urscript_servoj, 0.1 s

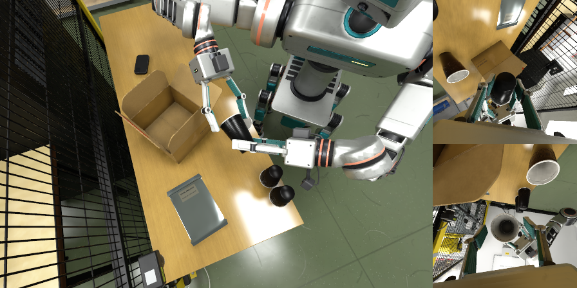R joints -43 102 105 130 -96 62 153, 619 -239 227, 57 61 -55, -81 50 -29, 94. L joints 95 -7 -30 90 -142 97 77, 663 -179 214, 7 -91 -41, 61 -28 74, 52. Torso joints 80. Camera 881 -150 721, -34 -18 -92, -41 91 -3
servoj([-0.7491, 1.7733, 1.8330, 2.2658, -1.6679, 1.0837, 2.6700]) # right
rq_move(89) # right
servoj([1.6655, -0.1210, -0.5222, 1.5742, -2.4745, 1.6970, 1.3470]) # left
rq_move(163) # left
set_torso([0.080])

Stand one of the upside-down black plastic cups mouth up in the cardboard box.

servoj([-0.8012, 1.7958, 1.8628, 2.2662, -1.7057, 1.0707, 2.6984]) # right
servoj([1.6635, -0.1204, -0.5220, 1.5741, -2.4739, 1.6967, 1.3460]) # left
